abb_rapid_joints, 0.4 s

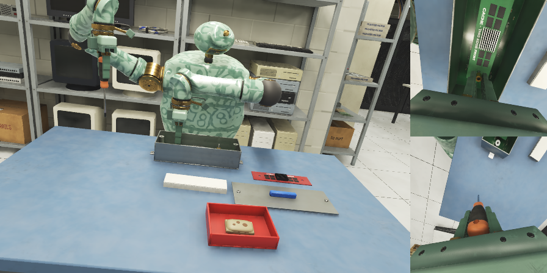R joints 162 61 -113 102 -115 144 -142, 430 -343 275, 1 0 -100, 80 60 1, 31. L joints 114 -1 -89 94 135 -109 40, 423 -82 67, -1 0 -100, 100 1 -1, 13. Torso joints 203. Base. Camera 1376 -26 463, -93 4 -36, 0 99 12
T_ROB_R: MoveAbsJ [161.9,60.6,-113.0,101.9,-115.1,144.4,-142.2], vmax, fine, tool0;
T_ROB_R: g_MoveTo 31.5;
T_ROB_L: MoveAbsJ [114.1,-0.8,-89.5,93.7,134.8,-108.9,39.9], vmax, fine, tool0;
T_ROB_L: g_MoveTo 12.9;
Set_torso [203.5];
Set_base [0.0,0.0,0.0];

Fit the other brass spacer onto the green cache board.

T_ROB_R: MoveAbsJ [161.9,60.5,-113.0,101.8,-115.1,144.4,-142.2], vmax, fine, tool0;
T_ROB_R: g_MoveTo 0.2;
T_ROB_L: MoveAbsJ [112.9,-0.8,-90.0,94.0,133.2,-108.3,39.8], vmax, fine, tool0;
T_ROB_L: g_MoveTo 6.9;
Set_base [-0.1,0.0,0.0];
